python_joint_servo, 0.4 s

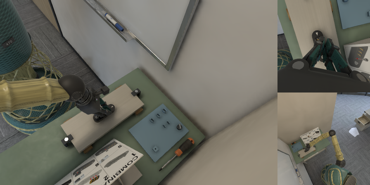R joints 128 30 48 111 104 41 30, 752 -39 867, 30 25 -92, 64 -77 0, 8. Torso joints 480. Base. Camera 971 -270 1595, -17 46 -87, 87 49 10
arm.servo_j([2.233, 0.524, 0.831, 1.932, 1.811, 0.722, 0.519])
arm.gripper.move(0.008)
torso.move(0.480)
base.move(0.000, 0.000, 0.000)

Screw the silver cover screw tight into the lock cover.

arm.servo_j([2.335, 0.382, 0.712, 1.949, 1.715, 0.736, 1.197])
arm.gripper.move(0.000)
